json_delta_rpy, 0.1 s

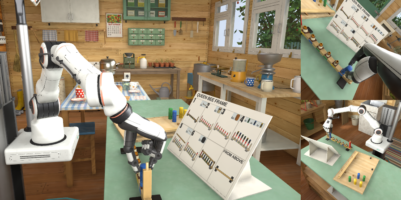R 479 -531 109, 1 0 -100, 95 31 0, 13, tips 22 42 176, 22 88 178, 9 64 89, -14 61 79, -31 60 72. Base. Camera 386 -1229 486, 15 96 -23, 99 -15 1

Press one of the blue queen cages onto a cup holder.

{"arm": {"position": {"x": 0.9, "y": 1.7, "z": 6.9}, "grip": 0.17, "thumb": {"thumb_x": -0.6, "thumb_y": -2.5, "thumb_z": 0.1}, "index": {"index_x": -0.5, "index_y": 4.1, "index_z": 0.1}, "middle": {"middle_x": 0.0, "middle_y": -0.5, "middle_z": 3.0}, "ring": {"ring_x": 0.1, "ring_y": -1.2, "ring_z": 2.7}, "little": {"little_x": -0.3, "little_y": -1.0, "little_z": 2.0}}}
